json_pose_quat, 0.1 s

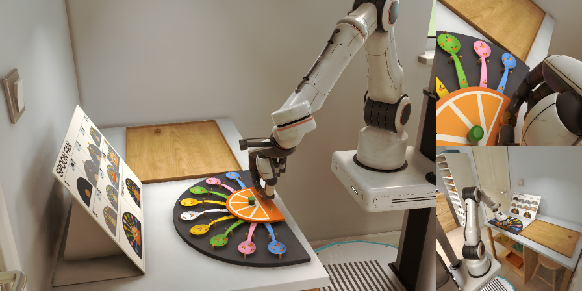R 503 213 30, 2 0 -100, 12 -99 0, 8, tips 24 44 154, 26 85 156, 9 62 93, -14 58 83, -30 58 75. Base. Camera 732 1252 627, -10 -91 -39, -99 12 -2
{"arm": {"position": [0.503, 0.213, 0.030], "rotation": [0.001, 0.998, 0.059, 0.011], "gripper": 0.008, "thumb": [0.024, 0.044, 0.154], "index": [0.026, 0.085, 0.156], "middle": [0.009, 0.062, 0.093], "ring": [-0.014, 0.058, 0.083], "little": [-0.030, 0.058, 0.075]}, "base": [0.000, 0.000, 0.000]}

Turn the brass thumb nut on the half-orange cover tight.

{"arm": {"position": [0.504, 0.213, 0.028], "rotation": [-0.001, 1.000, -0.024, 0.002], "gripper": 0.000, "thumb": [0.025, 0.050, 0.152], "index": [0.026, 0.081, 0.155], "middle": [0.009, 0.063, 0.090], "ring": [-0.015, 0.059, 0.080], "little": [-0.030, 0.059, 0.073]}}
